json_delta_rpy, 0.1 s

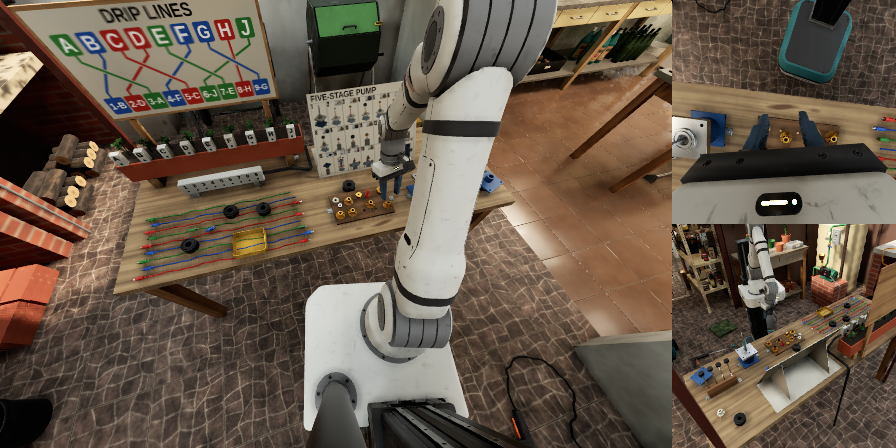R 462 -61 198, -26 -11 -96, -40 92 0, 42. Base. Camera -8 146 788, 52 -3 -85, -5 -100 0

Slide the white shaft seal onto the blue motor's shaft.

{"arm": {"position": {"x": 11.1, "y": 17.2, "z": -12.3}, "rotation": {"roll": -0.8, "pitch": 0.8, "yaw": 1.5}}}
